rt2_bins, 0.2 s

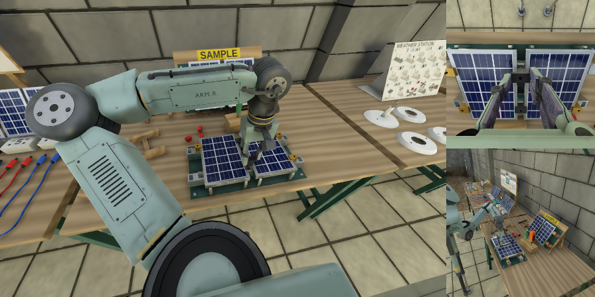R 511 -165 961, 0 0 -100, 1 100 0, 35. Base. Head -11 49. Camera 233 -15 1340, 65 -13 -75, -20 -98 0

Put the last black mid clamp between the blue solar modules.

0 128 129 120 128 128 129 202 128 128 128 128 128
